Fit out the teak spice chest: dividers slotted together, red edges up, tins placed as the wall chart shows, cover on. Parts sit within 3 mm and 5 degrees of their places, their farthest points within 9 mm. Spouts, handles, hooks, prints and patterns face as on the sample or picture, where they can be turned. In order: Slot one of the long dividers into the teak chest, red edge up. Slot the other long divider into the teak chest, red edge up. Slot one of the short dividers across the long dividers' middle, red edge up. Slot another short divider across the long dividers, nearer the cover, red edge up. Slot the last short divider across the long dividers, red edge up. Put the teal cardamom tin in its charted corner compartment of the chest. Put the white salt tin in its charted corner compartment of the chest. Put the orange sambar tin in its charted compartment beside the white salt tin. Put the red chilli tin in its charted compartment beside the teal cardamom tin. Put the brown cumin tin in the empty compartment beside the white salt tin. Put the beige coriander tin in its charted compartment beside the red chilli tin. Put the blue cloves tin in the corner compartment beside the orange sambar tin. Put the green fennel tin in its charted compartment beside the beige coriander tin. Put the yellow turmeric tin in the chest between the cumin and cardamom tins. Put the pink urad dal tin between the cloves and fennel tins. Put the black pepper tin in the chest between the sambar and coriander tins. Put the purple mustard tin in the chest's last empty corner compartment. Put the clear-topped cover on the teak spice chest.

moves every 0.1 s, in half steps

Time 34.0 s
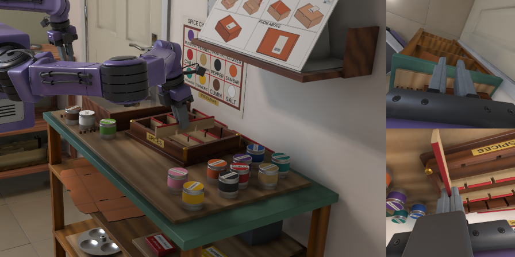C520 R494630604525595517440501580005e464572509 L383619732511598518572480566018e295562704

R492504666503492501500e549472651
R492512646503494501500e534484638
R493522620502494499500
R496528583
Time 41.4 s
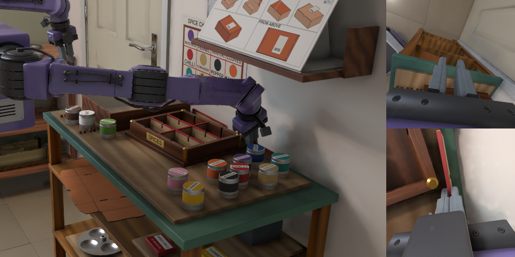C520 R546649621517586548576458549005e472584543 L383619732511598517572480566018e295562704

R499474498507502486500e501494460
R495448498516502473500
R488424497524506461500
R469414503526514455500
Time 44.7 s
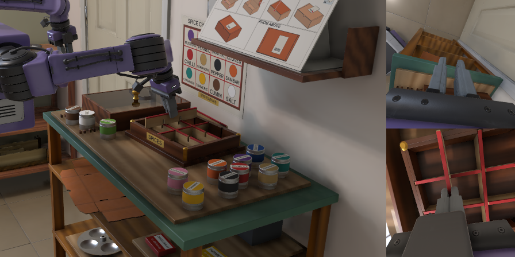C520 R485638646524595520563500422005e470568553 L382619732511598518572480566018e295563704

R499542498
R500546500
R500550500
R500544500
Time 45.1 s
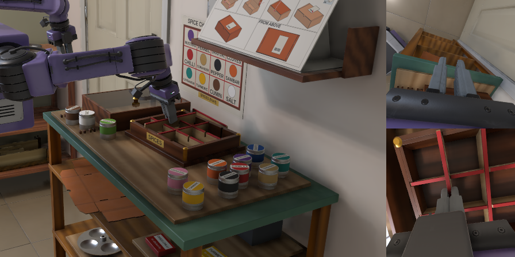C520 R485643646525595520563500422005e471570554 L382619732511598518572480566018e295563704

R502536499e503520501
hold
hold
hold
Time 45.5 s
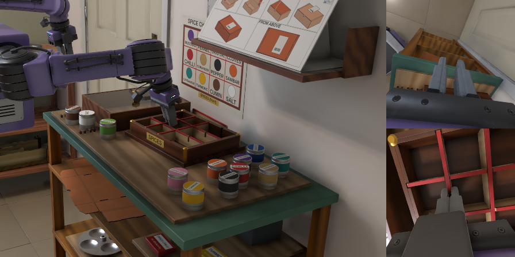C520 R485645646525595520563500422005e471572554 L382619732511598517572480566018e295562704

R500512500
hold
R500510500
hold
R500506500
R500504500498500501513
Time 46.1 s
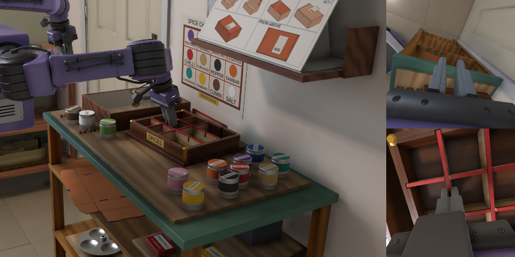C520 R485645646525595520563500422005e471572554 L382619732511598518572480566018e295562704

R500502500
hold
hold
R499496498
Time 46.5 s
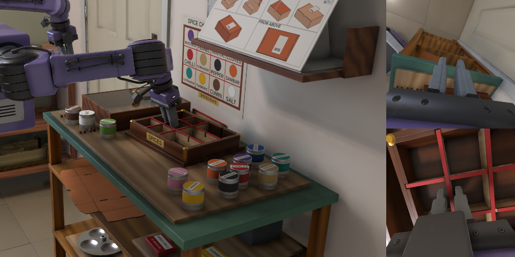C520 R485646646524595519563500422018e471572554 L383619732511598517572480566018e295562704

R499486498
R500472500500498500500
R497448499503494501500
R493430499504488500500e500478471
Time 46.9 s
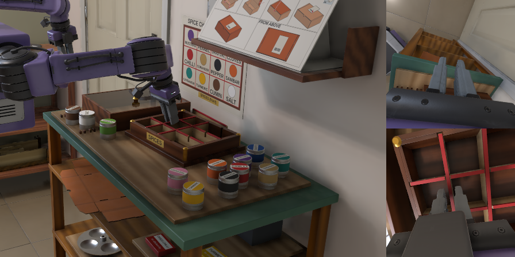C520 R485641646524595520564500423018e471570554 L383619732511598517572480566018e295562704

R487434495511474499500
R482452495515458500508
R483474497520442495500
R487488500523430492500
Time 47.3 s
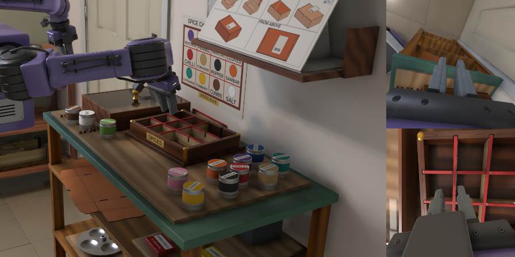C520 R482633645519593532580505440026e471569546 L382619732511598517572480566018e295562704

R494494507525424488500e505542438
R502498514524422485500e504548450
R517498523523424478500
R530500532523426474500
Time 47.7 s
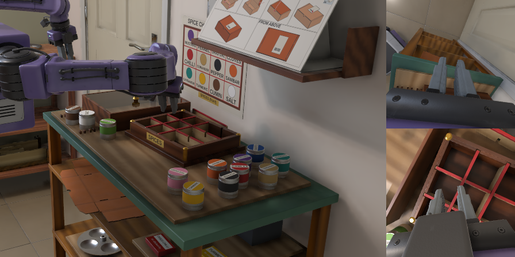C520 R482633648509586549597503477026e472576538 L383619732511598517572480566018e295563704

R545500541522428470500
R558500550520430467500
R572500557517432464500e501540541
R584500565515434460500e500542557
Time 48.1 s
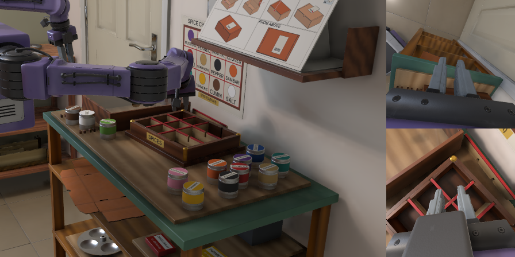C520 R492633655503580560598486514026e472581539 L383619732511598518572480566018e295562704

R598502574512438459500e495540581
R604506580510442458500e489540606
R601516577507450462500e481538617
R588532568505458467500
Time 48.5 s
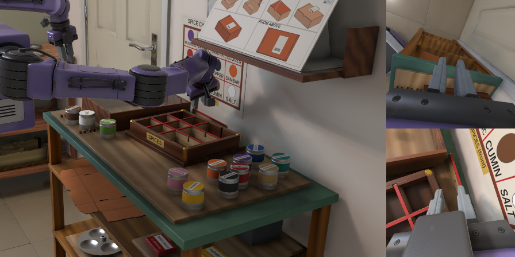C520 R507634667500577564584466542026e471588554 L383619732511598518572480566018e295563704

R562540549503472477500
R538538531501482484500
R520526515
hold
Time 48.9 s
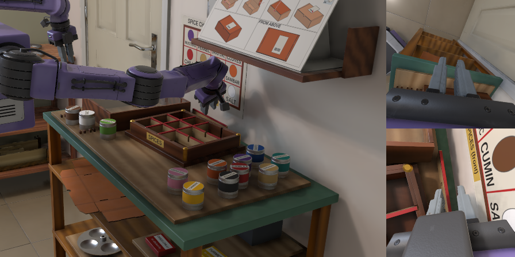C520 R514640672499576565576458550026e467592567 L383619732511598518572480566018e295563704

hold
hold
hold
R500510500
R500522500
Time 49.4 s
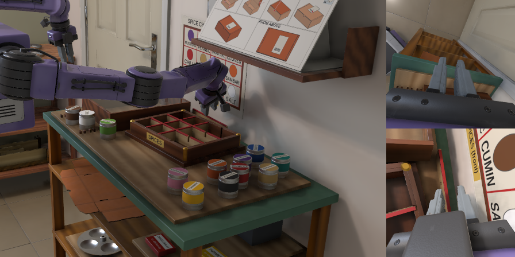C520 R514640672500576565576458550026e467592567 L383619732511598517572480566018e295563704

R500534500
R500542500
R500538500
R500530500
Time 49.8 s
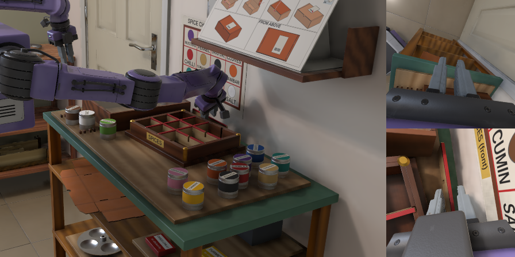C520 R514646672500576565576458550026e466594568 L383619732511598517572480566018e295563704

R500516500
R500508500499500498474
hold
hold
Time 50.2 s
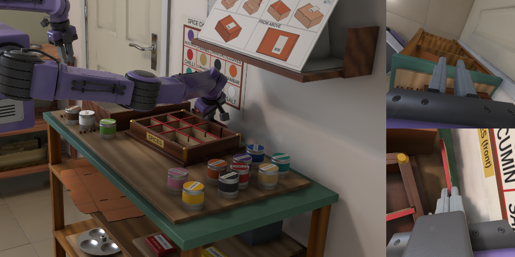C520 R514648672500576565576458550005e466595569 L382619732511598517572480566018e295563704

hold
R500498500502500499500
R499488498503500497500
R499474498506502493500
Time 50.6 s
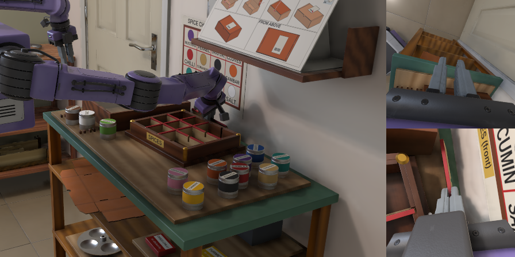C520 R514647672501576565575457550005e466595568 L383619732511598517572480566018e295563704

R498450495510502484500e520486447
R493426490514506478500e525476425
R489414476516518473500
R484416459514532474500
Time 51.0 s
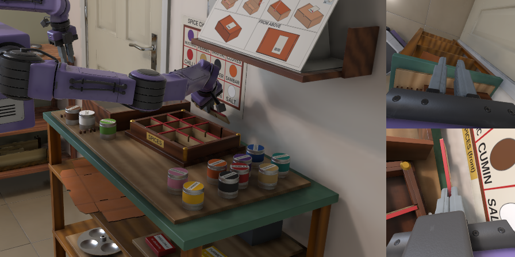C520 R514637670514571569572445542005e470592559 L383619732511598517572480566018e295562704

R476436438508552483500
R472458420503568497500e511446414 Le500500500
R474476404501584513500e506462427
R479484391500598524500e501474445
